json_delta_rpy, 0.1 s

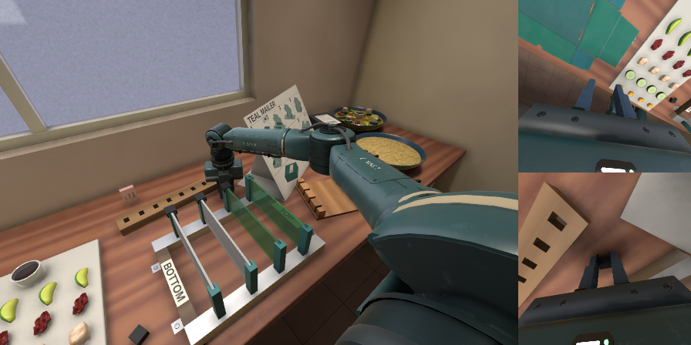R 588 -284 15, 0 0 -100, -47 -88 0, 23. L 342 417 217, 0 0 -100, 30 -95 0, 35. Base. Camera 99 -52 492, 65 -48 -59, -60 -80 0

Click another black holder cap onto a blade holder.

{"right": {"position": {"x": -0.8, "y": 0.6, "z": 11.0}, "grip": 0.00}}
